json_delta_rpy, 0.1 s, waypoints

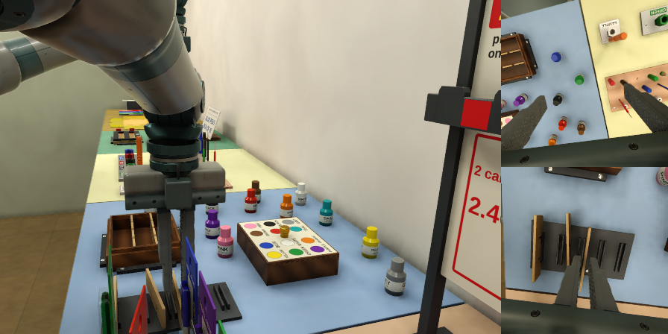R 501 -195 55, 0 0 -100, 100 7 0, 14. L 523 296 260, 0 0 -100, 0 100 0, 128. Base. Camera 476 -702 353, 24 94 -25, 97 -24 3

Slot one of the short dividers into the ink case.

{"right": {"position": {"x": 0.3, "y": 0.2, "z": -22.2}, "rotation": {"roll": 0.2, "pitch": 0.0, "yaw": 0.5}}, "left": {"position": {"x": 0.6, "y": -0.1, "z": -1.0}}, "base": {"forward": 0.4, "left": 0.1, "turn_left": 0.0}}
